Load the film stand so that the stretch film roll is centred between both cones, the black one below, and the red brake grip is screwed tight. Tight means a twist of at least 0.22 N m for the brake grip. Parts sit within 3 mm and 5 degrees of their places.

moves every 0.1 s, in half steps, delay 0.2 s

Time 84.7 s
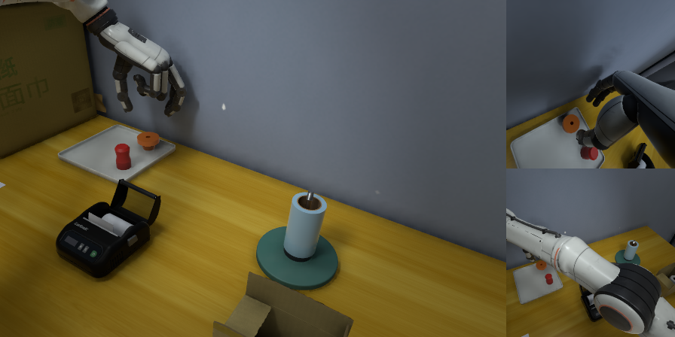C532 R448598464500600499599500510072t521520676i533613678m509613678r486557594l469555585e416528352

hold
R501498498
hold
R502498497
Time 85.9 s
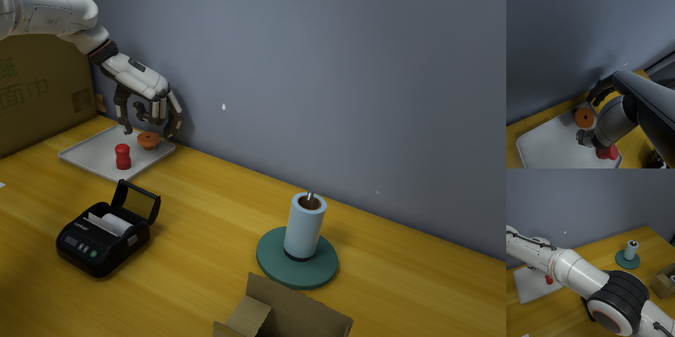C532 R447613465500600500599500511072t521520676i533613678m509613678r486557594l469555585e415533354

Rt500507500r500500499l501500499
Rt500501500l501500500
Rt500504500i500497500m500497500l500500499
Rt501513498i500492499m500492499r500501496l500501497
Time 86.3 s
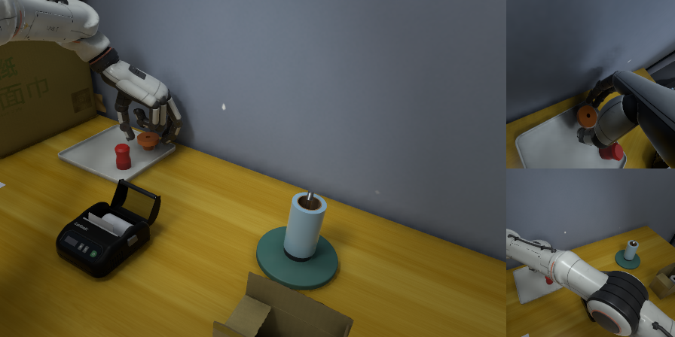C532 R447616465500600500599500511062t522525676i533609678m509608677r486557594l470555585e415533354

Rt500504500i500496500m500496500r500500501l500500501
R501498498t499505501i500493501m500494501r500500502
Rt500503500i500499500m500498500r500500501l500500501
Rt501516497i499494499m500494498r500501496l500501497
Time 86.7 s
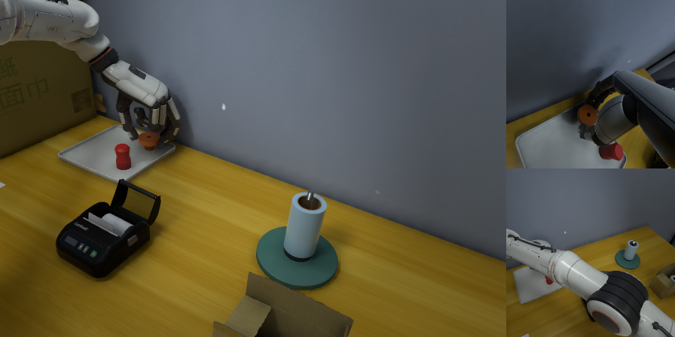C532 R447616465500600500599500511049t522533676i534603677m509604677r486557592l470556583e415533354

Rt503528492i499489497m499489496r500500496l501501496
Rt502528492i499487497m499487496r500500496l501501496
Rt502529492i498484497m500484496r500500496l501501496
Rm500484495r500500496
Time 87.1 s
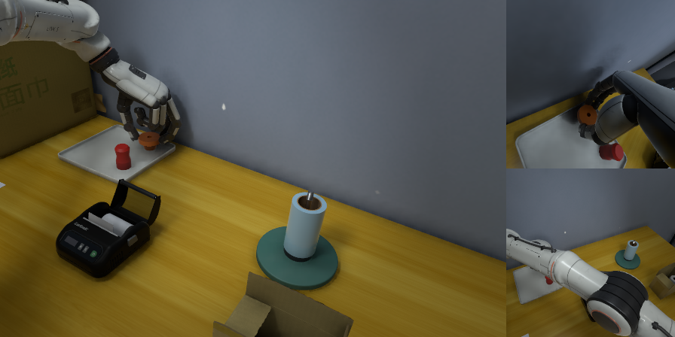C532 R447616465500600500599500511046t522535676i534602678m509603677r486558590l470556582e415533354

Rr499501496l500501497
Rr499501496l500501497
hold
R499496497r500501496l500501497
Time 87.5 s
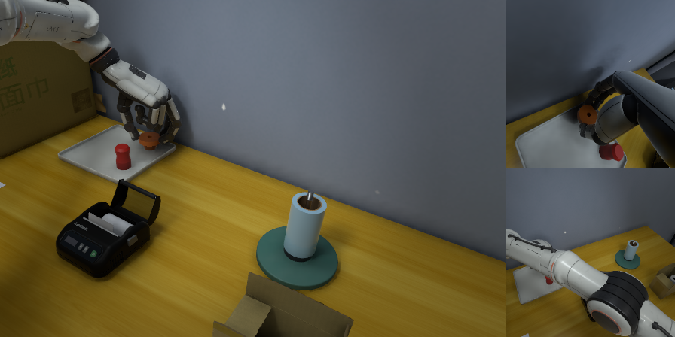C532 R447616465500600500599500511045t522535676i533601678m509602678r486558586l470557577e415533354

R499482497
R499464497
R499430497r500502498l500500499
R501406494
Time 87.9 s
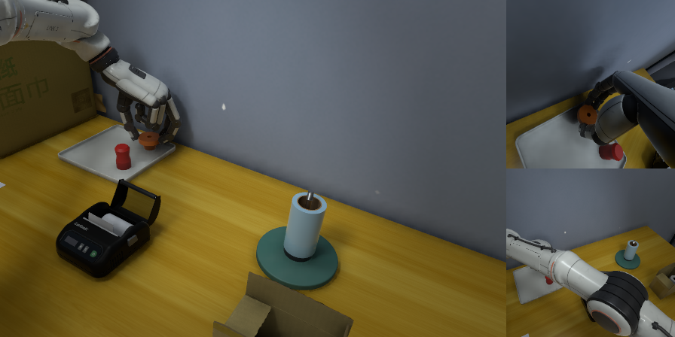C532 R447616465500600500599500510045t522535676i533601678m509602678r486559581l469559574e415533354

R510396487
R520400477498498499500
R537416464498496499500
R550428450500496500500
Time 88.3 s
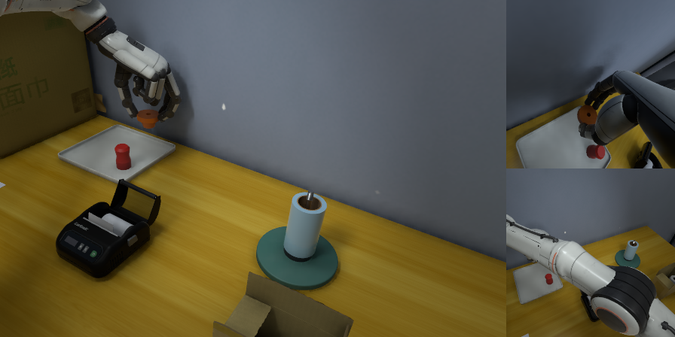C532 R448598464500600501599500511045t522535676i533601678m509602678r486560579l469559573e416527351

R561440440499494502500
R566448435499494502500
R569458434500494500500
R573464431500494500500
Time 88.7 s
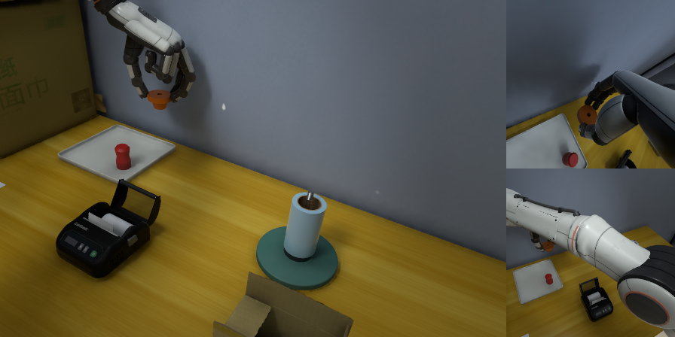C532 R458582455500600500599500514045t522535676i533601678m509602678r486560579l469559573e420509341

R573470431498494499500
R575474428499494497500
R574478430501494498500
R574480430500494500500
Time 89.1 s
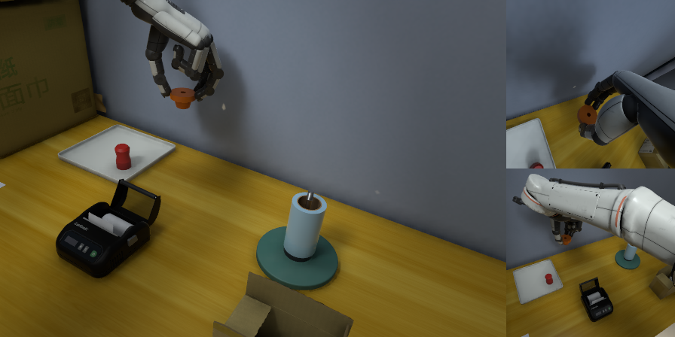C532 R473575441500600500598500519045t522535676i533601678m509602677r486560579l469559573e425495328

R577482429498494499500
R575484428498494499500
R574486430500494500500
R578488427501494498500
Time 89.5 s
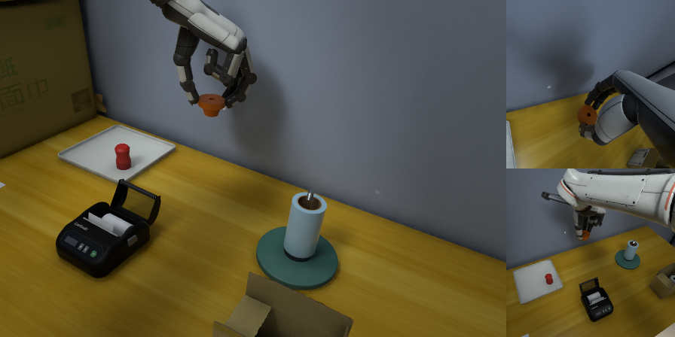C532 R490571426500600500597500525045t522535676i533601678m509602677r486560579l469559573e430486315

R576490426501494498500
R575490428500494500500
R577492429500494500500
R574494430498494499500
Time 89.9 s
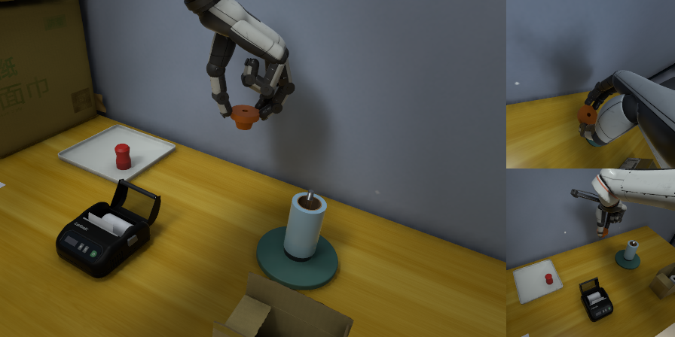C532 R506569411500600500595500530045t522535676i533601678m509602677r486560579l469559573e432481304

R574496430499494497500
R575498428501494498500
R574502430501494498500
R573508431501496498500
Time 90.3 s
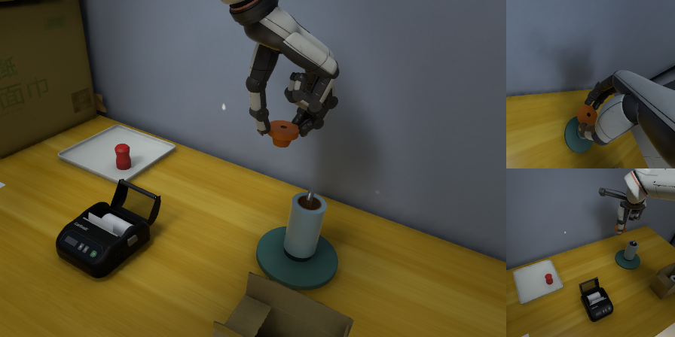C532 R522568395500600499594500535045t522535676i533601678m509602677r486560579l469559573e435479297

R555514446501496498500
R534518466
R515514483
hold
